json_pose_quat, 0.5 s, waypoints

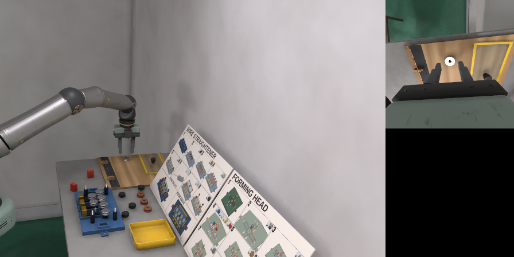R 687 -242 47, -1 1 -100, 59 -81 -1, 43. Base. Camera -945 -993 807, 91 25 -33, 29 -96 7
{"arm": {"position": [0.687, -0.242, 0.047], "rotation": [0.005, -0.951, -0.308, 0.002], "gripper": 0.043}, "base": [0.000, 0.000, 0.000]}

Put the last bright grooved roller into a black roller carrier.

{"arm": {"position": [0.689, -0.243, 0.013], "rotation": [0.001, -0.949, -0.314, 0.001]}}
